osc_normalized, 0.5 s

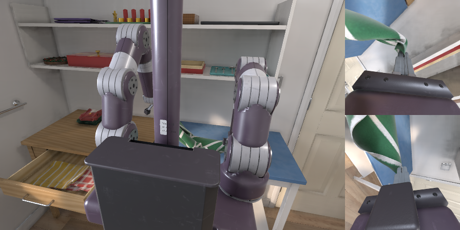R 453 -195 1025, 87 -1 -50, 50 3 87, 2. L 549 158 1170, 91 -6 -42, 36 65 67, 3. Base. Camera -392 -88 1537, 88 20 -42, 23 -97 1

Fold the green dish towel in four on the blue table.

[-0.034, -0.222, 0.318, -0.035, 0.095, -0.121, 1.00, -0.320, 0.357, -0.175, 0.415, 0.108, -0.018, 1.00, 0.000, 0.000, 0.000]
